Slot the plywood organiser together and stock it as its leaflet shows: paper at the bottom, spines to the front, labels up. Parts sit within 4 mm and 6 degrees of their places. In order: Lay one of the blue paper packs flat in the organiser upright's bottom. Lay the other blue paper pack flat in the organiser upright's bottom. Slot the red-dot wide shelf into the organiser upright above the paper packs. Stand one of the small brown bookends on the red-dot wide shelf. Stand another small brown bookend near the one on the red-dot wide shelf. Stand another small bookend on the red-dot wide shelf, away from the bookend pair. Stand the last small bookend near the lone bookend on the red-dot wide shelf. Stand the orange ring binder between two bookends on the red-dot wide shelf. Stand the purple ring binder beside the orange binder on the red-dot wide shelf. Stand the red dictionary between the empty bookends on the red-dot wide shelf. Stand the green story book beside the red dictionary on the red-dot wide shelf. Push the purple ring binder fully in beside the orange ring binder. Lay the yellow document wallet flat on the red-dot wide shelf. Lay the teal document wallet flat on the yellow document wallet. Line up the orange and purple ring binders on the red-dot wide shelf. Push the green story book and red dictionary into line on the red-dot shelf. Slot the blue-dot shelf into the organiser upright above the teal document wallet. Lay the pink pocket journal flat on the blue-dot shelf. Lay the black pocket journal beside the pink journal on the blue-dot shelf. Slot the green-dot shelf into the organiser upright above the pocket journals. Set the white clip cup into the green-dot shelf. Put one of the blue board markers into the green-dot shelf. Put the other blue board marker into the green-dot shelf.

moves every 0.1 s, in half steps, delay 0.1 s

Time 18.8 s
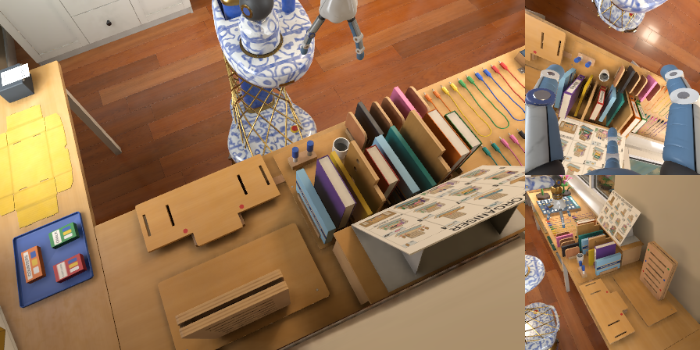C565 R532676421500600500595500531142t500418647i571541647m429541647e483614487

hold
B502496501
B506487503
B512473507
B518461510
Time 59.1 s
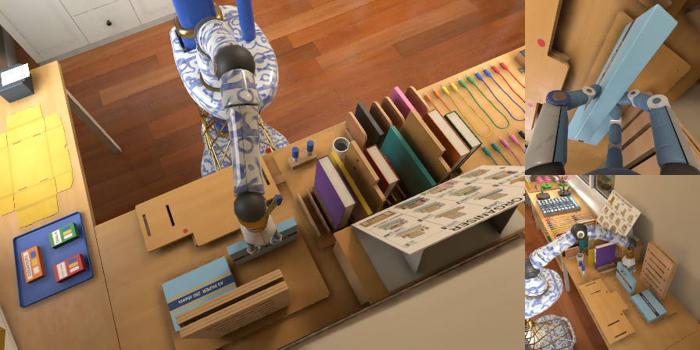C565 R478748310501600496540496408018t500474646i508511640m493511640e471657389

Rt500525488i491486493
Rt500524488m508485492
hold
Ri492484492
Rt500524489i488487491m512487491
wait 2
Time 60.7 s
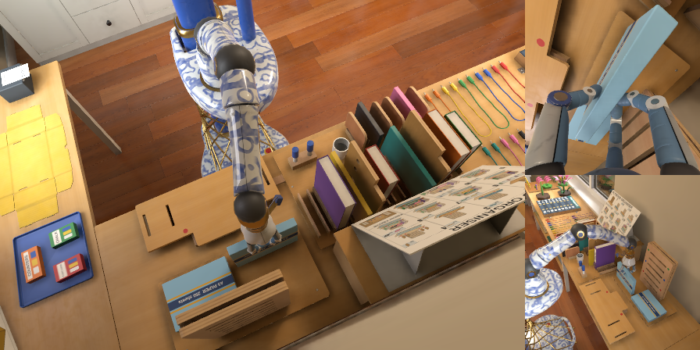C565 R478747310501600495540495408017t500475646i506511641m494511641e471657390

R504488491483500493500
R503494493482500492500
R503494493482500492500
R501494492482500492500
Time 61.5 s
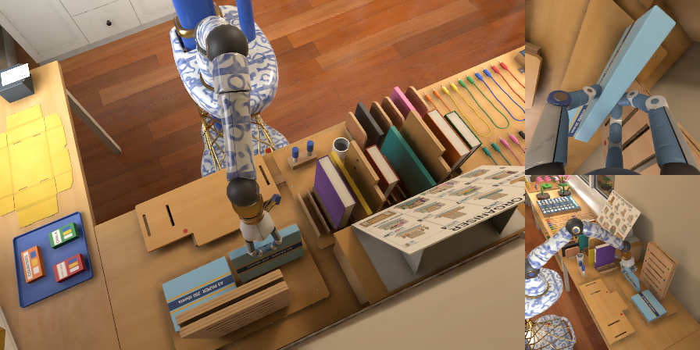C565 R480746305512595471538469413017t500475646i507511641m494511641e467647395

R504496491482500490500
R503496493484500491500
R502496494485500494500
R501496498
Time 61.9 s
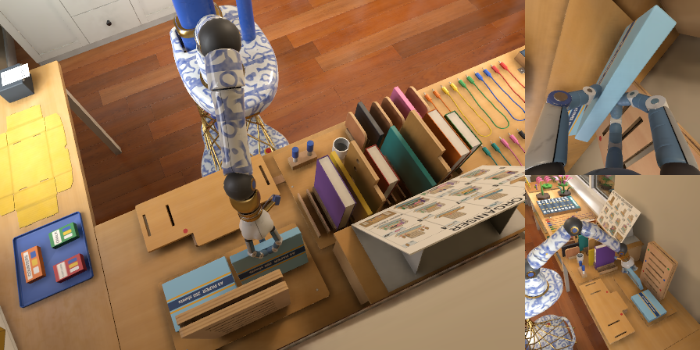C565 R481746303516591461536458417017t500475646i507511641m494511641e464644396

hold
hold
hold
R499496502498500499500
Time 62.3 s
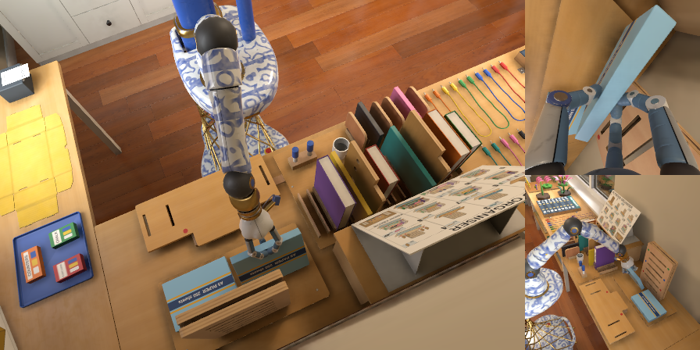C565 R481746303518588457535453419017t500475646i507511641m494511641e463644397

hold
hold
hold
R499502502495500496500
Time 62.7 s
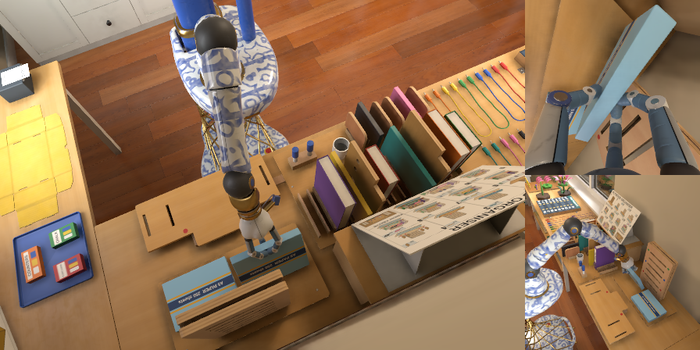C565 R481746303518588456535453419017t500475646i507511641m494511641e462644397

R497508501490498494500
R495510502488500493500
R494510504488500493500
R493512506490500494500
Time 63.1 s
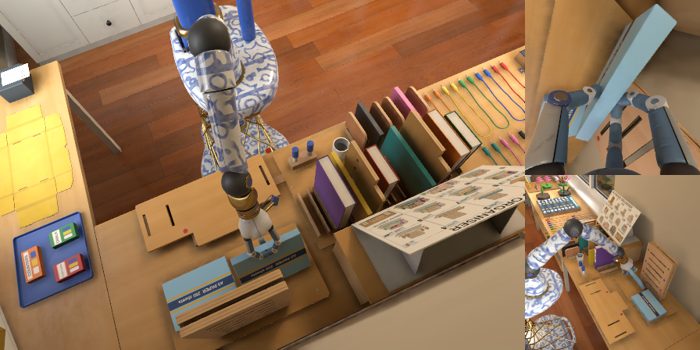C565 R481748303520586453535449421017t500475646i507511641m494511641e458643396

R492516508492500494500i489487491m511487491
R493518512494500498500t500519492i494490495m505490495
R493522517t500507498i507497502m493497502
R493524517499500502500t500497500i518504505m482504505
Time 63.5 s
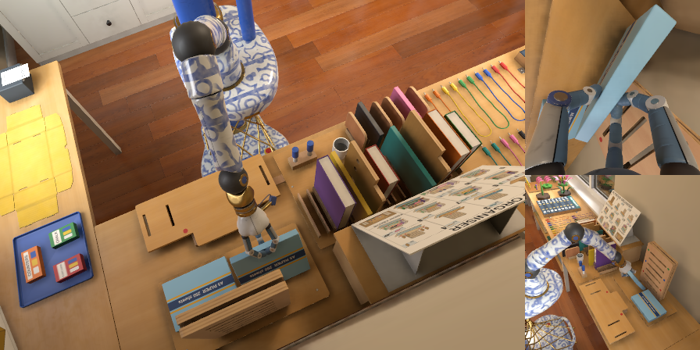C565 R479752304523582447532442425017t500474646i507511641m494511641e450644394

R494526515t500499500i518503506m482503506
R494524515t500494500i521507505m479507505
R495522513502502501500t500498500i509503502m491503502
R495520513t500494499i507504500m493504500
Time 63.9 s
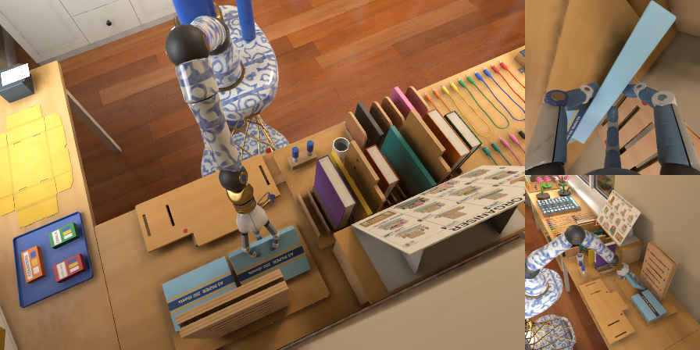C565 R478757308522582447533442425042t500469647i524514647m476514646e446645393

R497520512502500501500t500498499i501501500m499501500
R496520509t500494499i505503500m495503500
R496520509502500501500t500498499i503502500m497502500
R497518507504500502500t500493499i507504500m493504500
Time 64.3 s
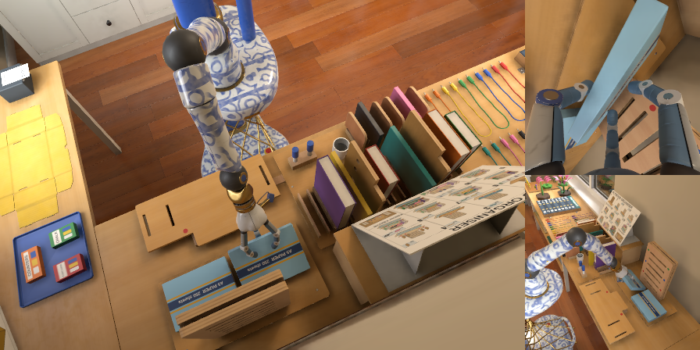C565 R477761310522582448533443424056t500461647i530517647m470517647e444647391

R497518507t500498499i503502500m496502500
R498518506t500494499i507504500m493504500
R496518505502500501500t500498499i504503500m496503500
R497518503t500493499i508505500m492505500
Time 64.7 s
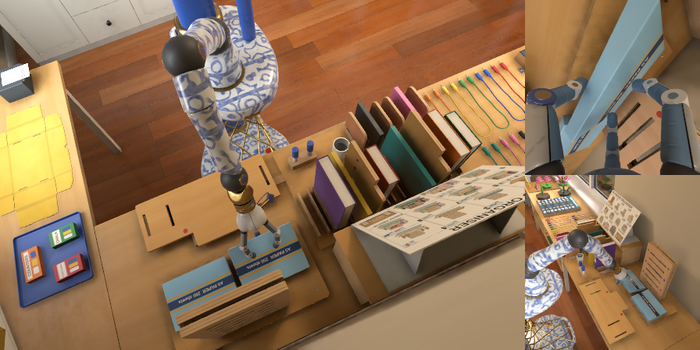C565 R476766311521583449533444424071t500452646i536521647m464521647e443649390

R499516502502500501500t500498500i504503500m496503500
R498516504t500495500i507504500m493504500
R498516504502500501500t500499501
R498516504t500496501i506503500m494503500
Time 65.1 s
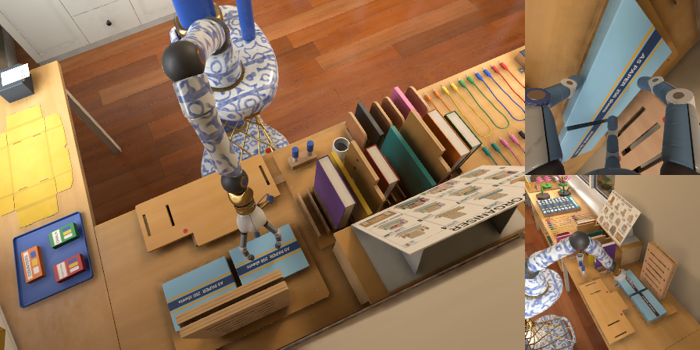C565 R476770312521584450533445423086t500445646i543525647m457525647e443651388

R498516506502500501500t500500501i503502500m497502500
R496512509t500499500i504502499m496502499
R495508511
R494502515m498501500
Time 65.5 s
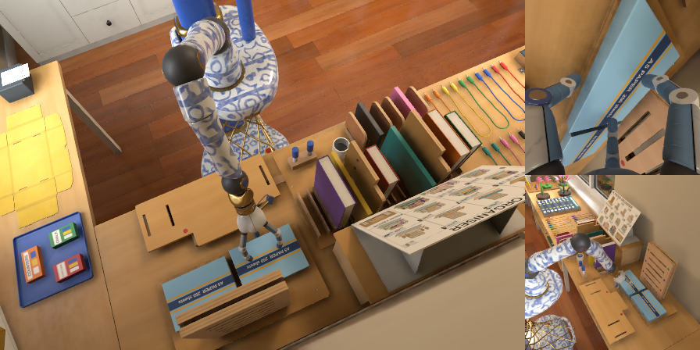C565 R475773313521584451533446422096t500443647i548528647m452528647e442653387

R494498515
R496496509
hold
hold
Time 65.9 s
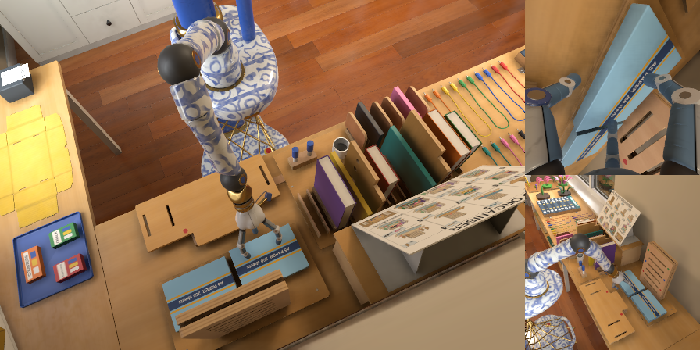C565 R474773316521584451533446422100t500442646i550529646m450529647e440652388

hold
hold
R508488486
R515480476502500501500
R516482477
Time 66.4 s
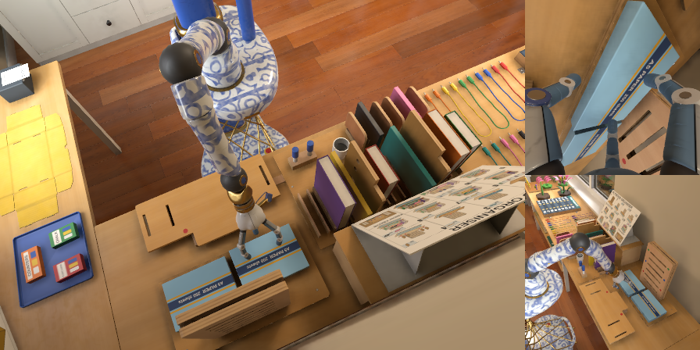C565 R475771314521585451533447422100t500442646i550529646m450529647e441652388

R512488481
R506494485
R508498486
R508500486t500503501
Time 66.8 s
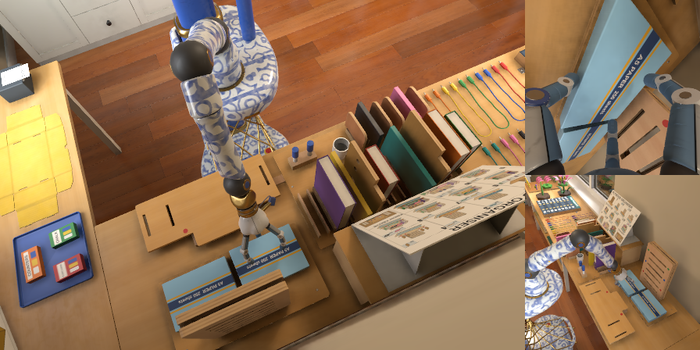C565 R477769310520585451534447422101t500439646i550529646m450529647e447651388

R508500486t500504501
Rt500505501
Rt500507501
R497502507
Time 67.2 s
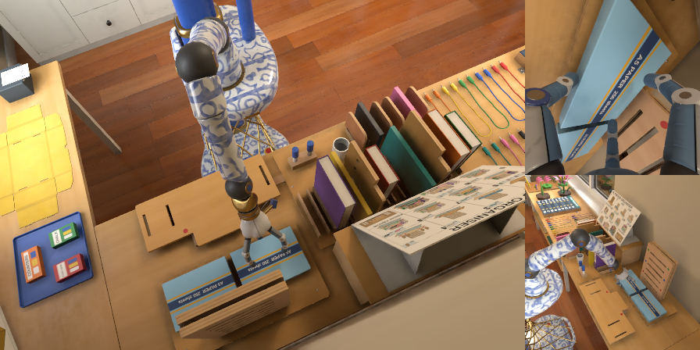C565 R478769308520585452534448422101t500439647i550529646m450529647e450652388

R493500517t500506500
R494500515
Rt500499500
Rt500497500
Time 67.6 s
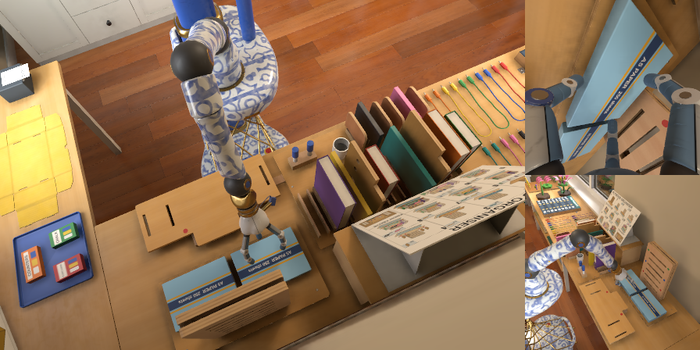C565 R478769311520585451534447422097t500446647i550529646m450529647e448651388

hold
hold
R496486509
R493472517t500503500i497498501m502499500
R492468518t500508500i492495501m507496500
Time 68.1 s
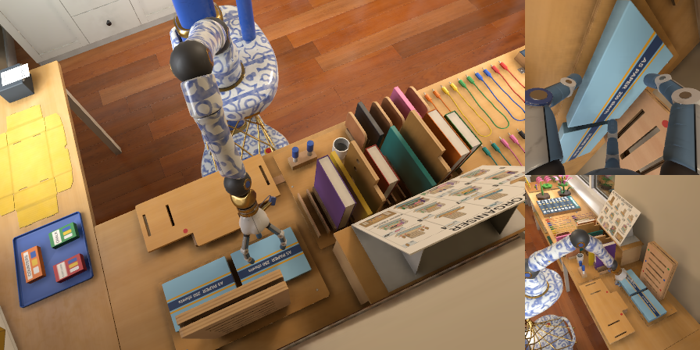C565 R477769311520585451534447422099t500443647i550529646m450529647e447650389

R494474515t500511500i489494501m510494500
R497486507t500509500i490494500m510494500
Rt500506500i490494500m510494500
R500498500t500509500i489494500m510494500
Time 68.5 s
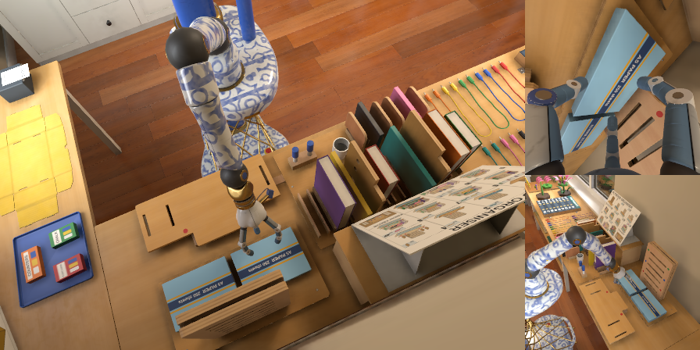C565 R476763314520585451534447422078t500453647i540523647m459524647e446646392

Rt500512500i489494500m511494500
Rt500513500i489494500m511494500
Rt500512500i495497500m510494500
Rt500506500i495497500m505497500
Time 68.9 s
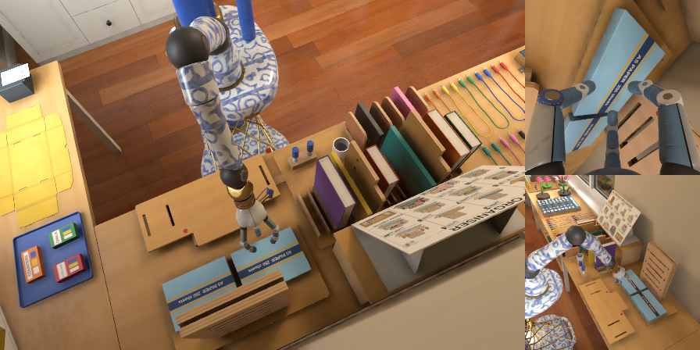C565 R476763314520585451534447422055t500463647i530517647m469518647e446645393

Rt500503499i495497499m503498499
Rt500502500i497499500 B500501500
Rt500502500m501499500 B500508500
R500500500 B500520500
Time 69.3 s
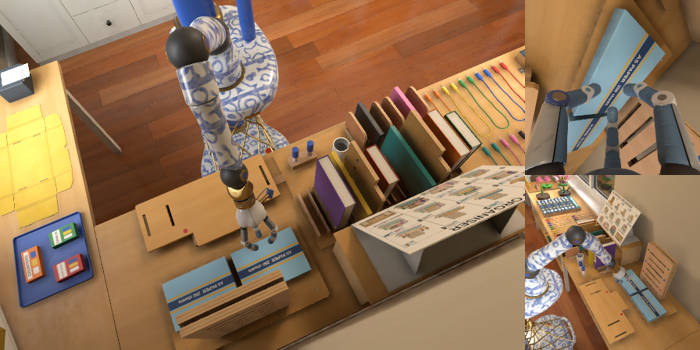C565 R476763314520585451534447422038t500472647i523513647m476514646e446645393

B500533500
B500540500
B500539500
B500532500
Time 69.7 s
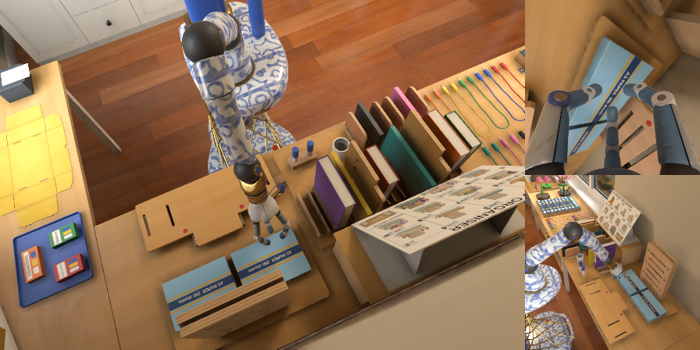C565 R487763319520585451534447422037t500474647i523514647m477513647e457646397

B500520500
hold
hold
hold
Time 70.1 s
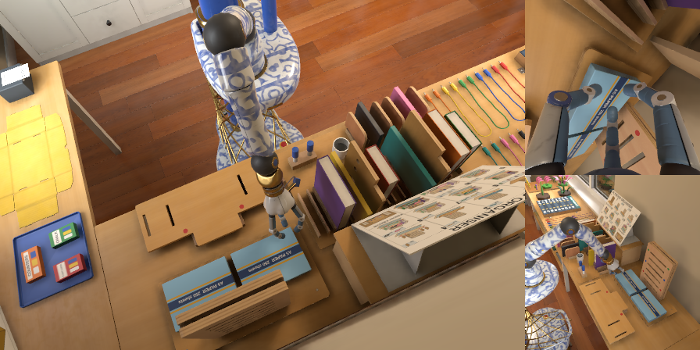C565 R496763323520585451534447422037t500474647i523514647m477513647e466646401

hold
hold
hold
R478494510495498507500
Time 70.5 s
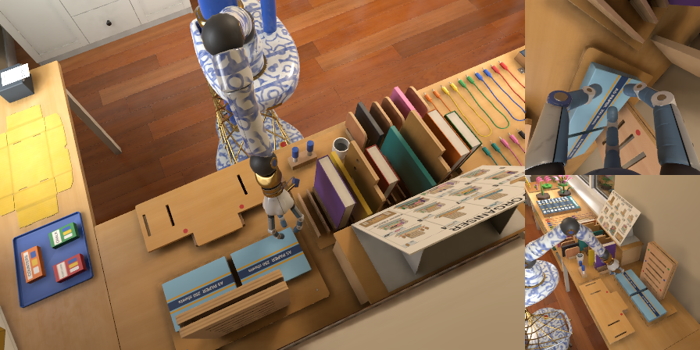C565 R495763322520585451534447422037t500474647i523514647m477513647e466646401

R454488522491496516500
R432482532487496521500
R419480538484494523500
R409480540479492524500
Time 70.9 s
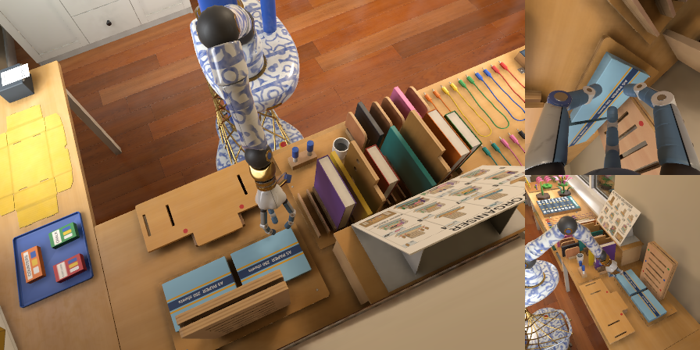C565 R487761326514583447540446426037t500474647i523514647m477513647e463642404

R407480541478492521500
R404486542476490516500
R404494542474486511500
R403502544474486500500
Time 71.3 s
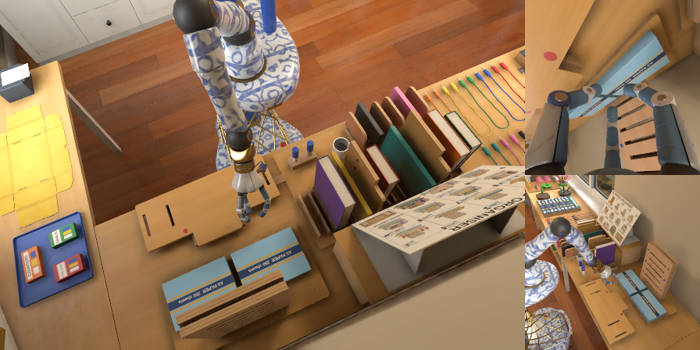C565 R467757335506575435553442438037t500474647i523514647m477513647e449637411

R403504544474486489500
R407502552477488482500
R412500561480490476500
R418496567485494474500e367548611
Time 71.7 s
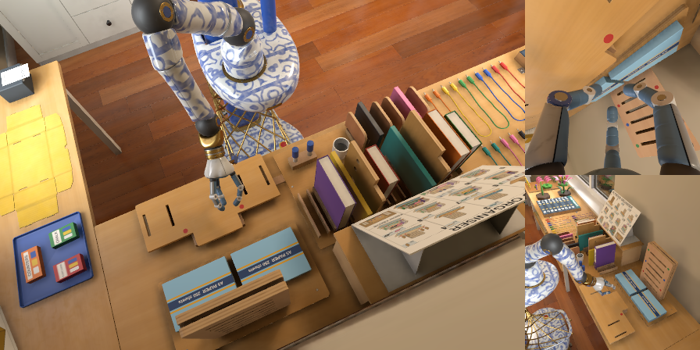C565 R448756344516562423555430455037t500474647i523514647m477513647e421643420

R420496571487498473500e385546623
R423500574492500473500
R427510576496502474500
R432526575501506477500
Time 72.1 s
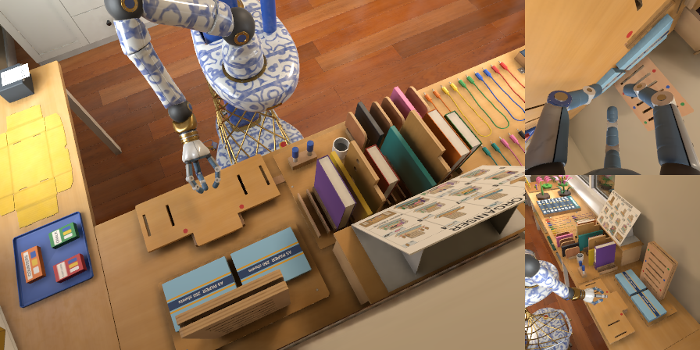C565 R432755359528550418540416463037t500474647i523514647m477513647e397651444

R438544570505506478500
R453560556506504481500
R466568544506504485500
R481562531506502490500
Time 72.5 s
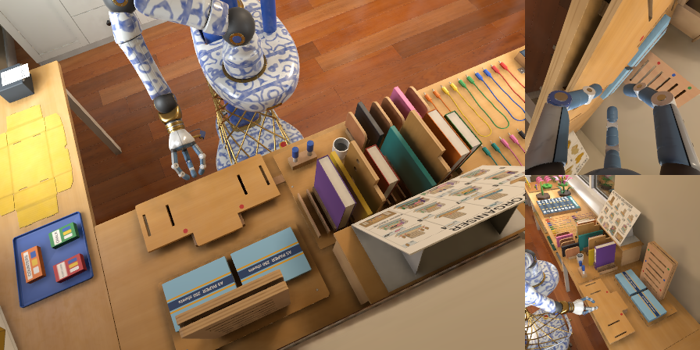C565 R420763373533546418525412460037t500474647i523514647m477513647e388661461

R490548520506502492500
R497526507
R499508502
R500500500
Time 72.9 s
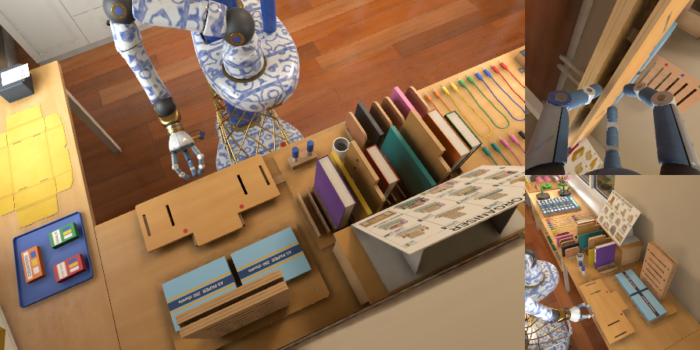C565 R418773378535547419518412457037t500474647i523514647m477513647e385670462

hold
hold
R510508487500498500500e495512496
R519514475
R520512474501498498500
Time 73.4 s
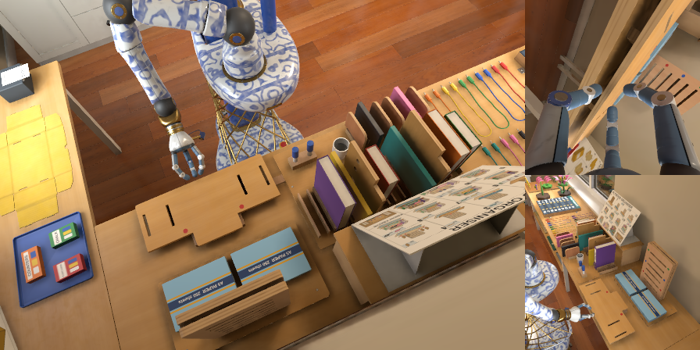C565 R418774377535547419519412457037t500474647i523514647m477513647e384671461

R516506477
R512502477
R510500476
R506500485
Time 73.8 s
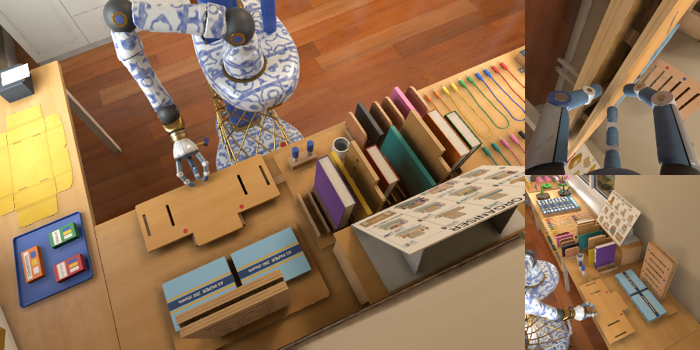C565 R422776372536547419518412457037t500474647i523514647m477513647e384674457

hold
hold
Rt500503500i497498500m503499500
Rt500509500i495496500m508496500
Rt500506500i495496500m509495500
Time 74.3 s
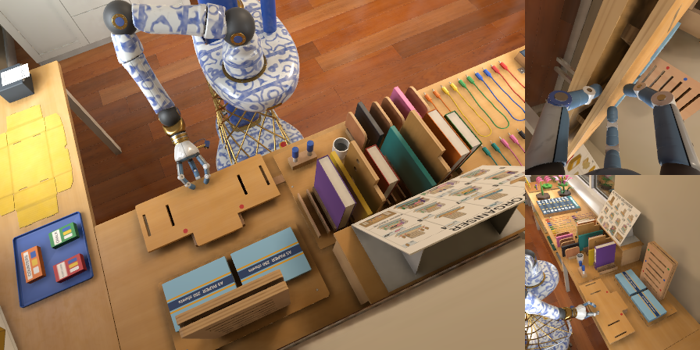C565 R423776370536547419518412457036t500474647i522513647m477513647e384674456

Ri495497500m505497500
Rt500502499i497498499
Rt500509497i491495496m507495496
Rt500517492i483490489m517490489
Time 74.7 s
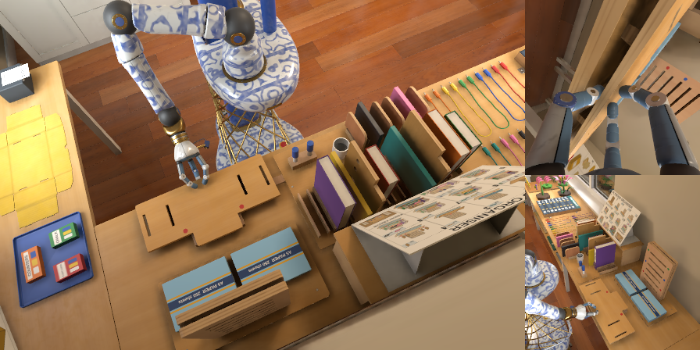C565 R422776370536547419518412457023t500478647i517510647m484510647e384674456

Rt500523488i477486484m524486483
R499500502i482488487m518487487
R492498518t500522489i487489490
R485498537
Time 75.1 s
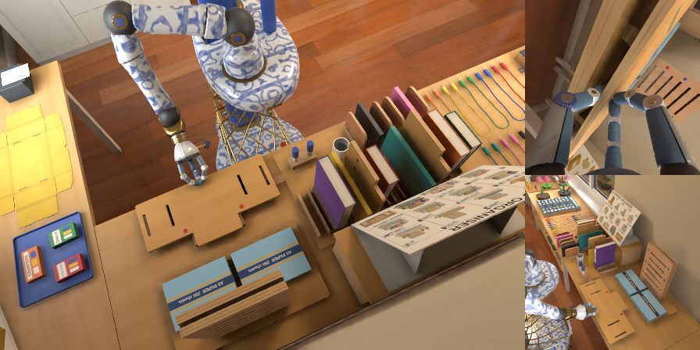C565 R423776370536547419518412457009t500480647i506507642m495507641e383675456

R477500549
R477500549i487489491m513489491e501488533
R480500543t500521489i488489491m512489491
R485500537
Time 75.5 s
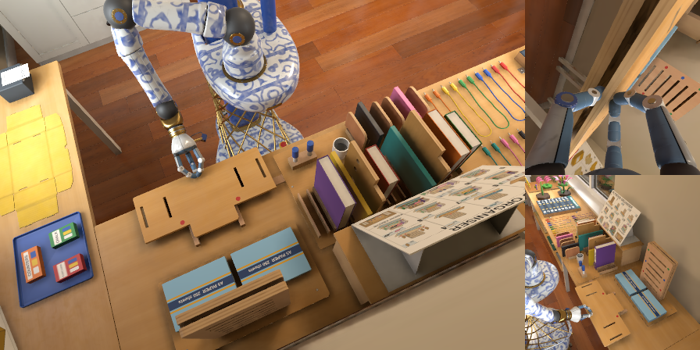C565 R419776378536546419518411457008t500481647i506507641m495507641e383673462

R491500522t500520490i489490492m511490492
hold
Rt500519490m510490492
Ri490490493m510490493
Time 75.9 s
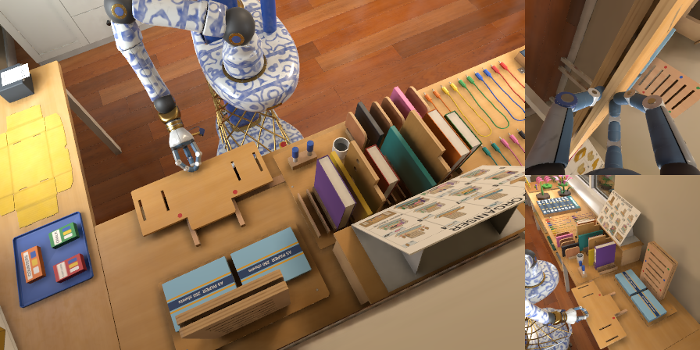C565 R417776383536546419518411458008t500481647i506507642m495507642e384672465

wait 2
Rt500517492i493492495m507492495
Rt500507496i502498500m498498500
Rt500496499i513504504m486504504
Rt500493500i517506505m482507505
Rt500492500i518507505m481507505
Rt500495500i510504502m490504502
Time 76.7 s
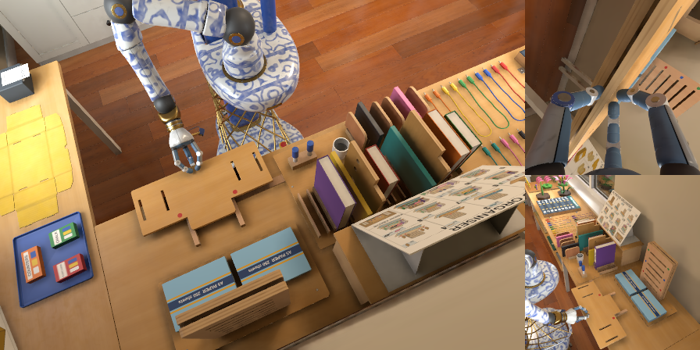C565 R417776383536547419518412457023t500477646i515510645m485510645e384671464

Ri503502501m497501501
hold
R500500500496500498500t500502500i496498499m504498499
R501500498489500495500t500506499i492495497m508496497
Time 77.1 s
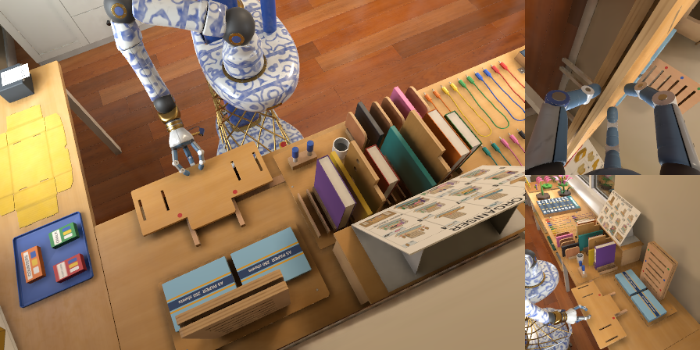C565 R417776383536547419518412457039t500472646i524514647m476514647e384671464

R501502498482500492500t500501500i498499499m502499499
R499502497480500491500i502501501m498501501
R502502496480500491500t500499500i503502501m497501501
R502502496480500491500t500500501
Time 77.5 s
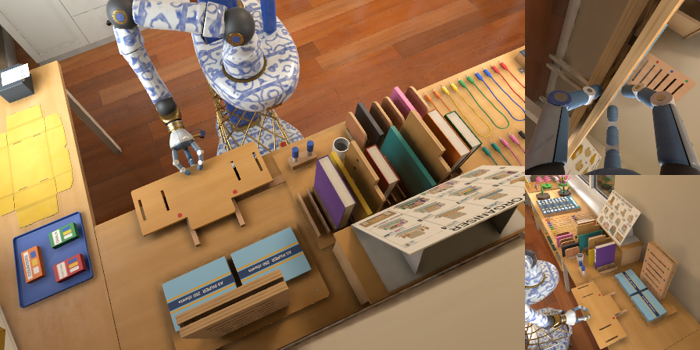C565 R417776383538534414513406468034t500474646i521512646m479512646e382678467

R502504496478500491500t500501500i498499499m502499499
R502504496478500491500t500504499i493496498m507496498
R502502496478500491500t500502500i499499500m502499500e494556519
R502502496480500491500t500504499i496497499m504498499
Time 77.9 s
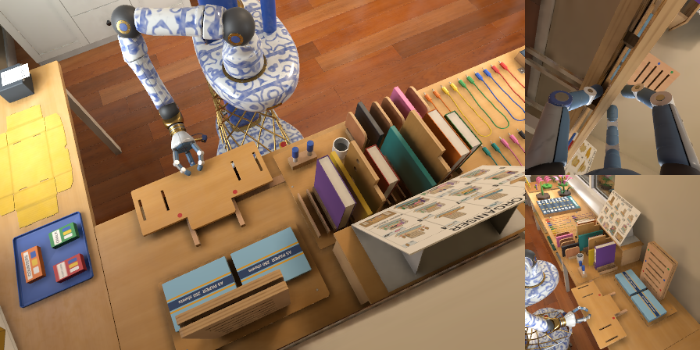C565 R417776382540518410507402483028t500477646i518511645m482510645e380689469

R502502494480502491500t500499500i503501501m497502501
R503504493480502491500t500499500
R507502483483500493500t500498501
R512500470i501501501
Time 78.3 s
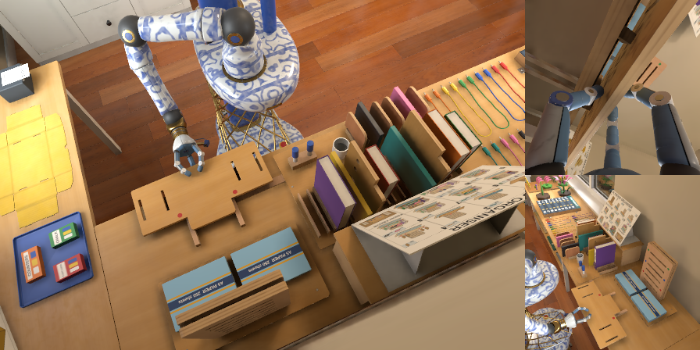C565 R418776380540502408501400498030t500477646i520511646m480511646e379700471

R517498464
R518500462
R514500471
hold
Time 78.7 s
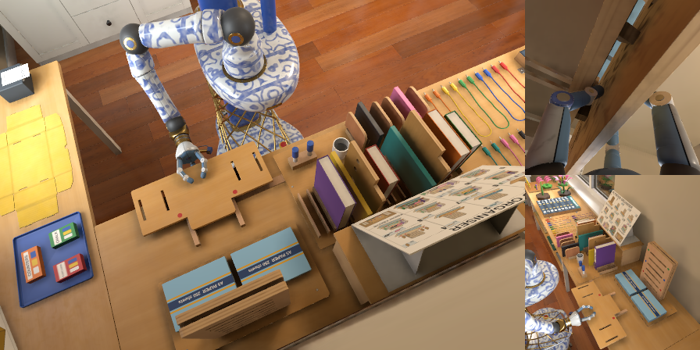C565 R421776373541500409500400500030t500479646i521512647m479512646e379704467

R502500494
R502500494499500497500t500497501i496498500m503498500
hold
Ri496498500m504498500
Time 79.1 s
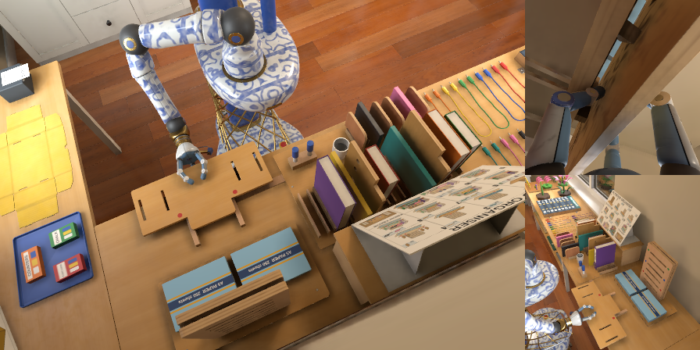C565 R421776373540500408499400499027t500479645i519511647m480511646e379704466

Rt500500501i497498498m502499499
Rt500507498i489493494m510494495
Rt500514494i481489488m518490489
Rt500517491i480488486m520489487
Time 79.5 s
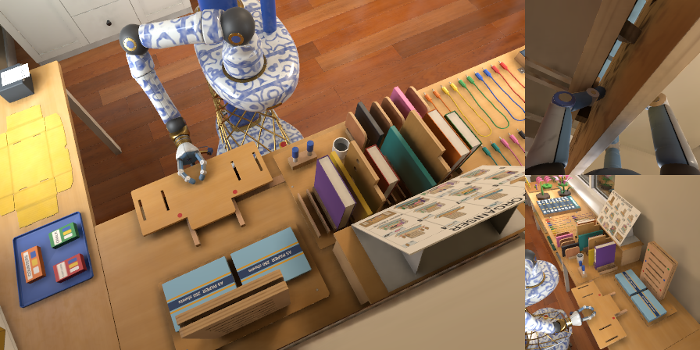C565 R421776373540500408499400499014t500481645i511506643m487507644e379704466

Rt500512494i491493494m509494495
Rt500519490i488490492m511491493
Rt500520490i487489491m512490492
Rt500521489i486488490
Rm512489490
hold
Ri487487489m515490488
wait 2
R503484497
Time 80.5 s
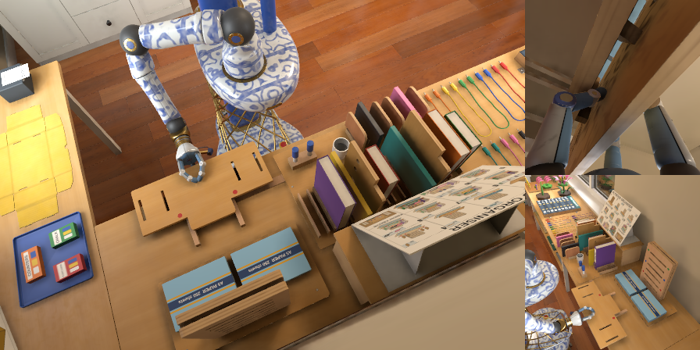C565 R421776373540500408499400499005t500482645i505505642m494505641e379705466

R503472497i488486489e499484513
R500466500494500500500i484490488m515490489e499486513
R499466502488500497500e500496511
R499472502485500494500
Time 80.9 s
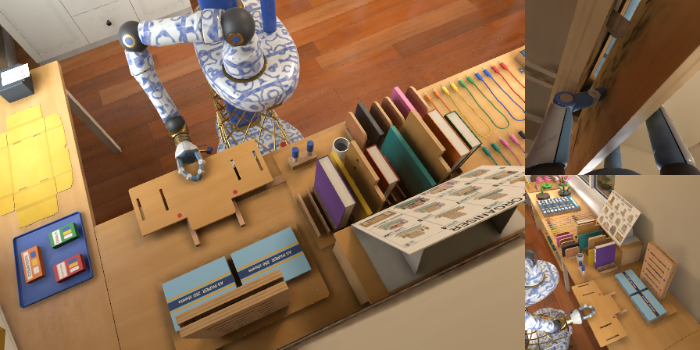C565 R422772372540498409499400502006t500482645i505505642m494505641e379702467

R500478500483500493500t500520489i484488486
R500484500483500493500
R500484500485500494500
hold
